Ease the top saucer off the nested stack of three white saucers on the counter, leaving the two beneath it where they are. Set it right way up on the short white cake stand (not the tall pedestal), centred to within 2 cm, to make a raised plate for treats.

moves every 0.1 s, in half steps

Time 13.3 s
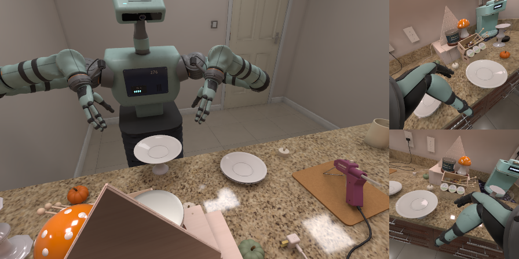C531 R436575390553585506507503400081t513489603i518589604m503590605e339555411 L505575399452588496486497599081t513511603i518411604m503411606e575570466

hold
R502498502e505512493
R502498502e509518491 L502498502
Re507514493
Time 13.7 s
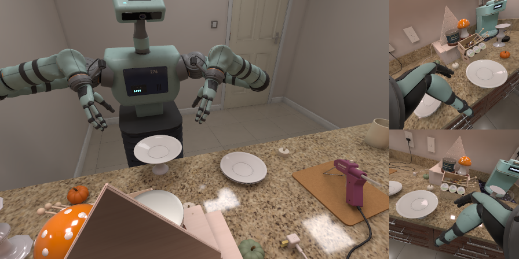C531 R436575390553585506507503400081t513489603i518589604m503590605e339557410 L505575399452588496486497599081t513511603i518411604m503411606e575570466

R501498504
hold
hold
hold
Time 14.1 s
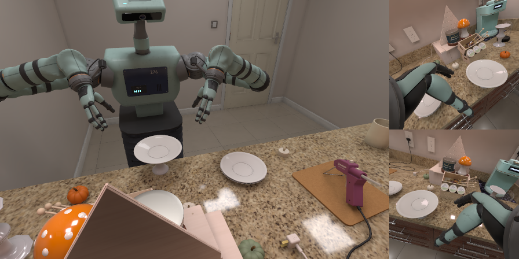C531 R437575390553585506507503400081t513489603i518589604m503590605e340557410 L505575399452588496486497599081t513511603i518411604m503411606e575570466

hold
hold
hold
hold
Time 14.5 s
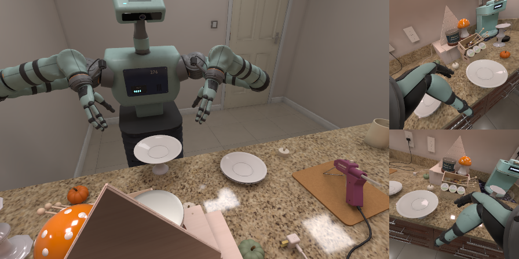C531 R437575390553585506507503400081t513489603i518589604m503590605e340557410 L505575399452588496486497599081t513511603i518411604m503411606e575570466

done
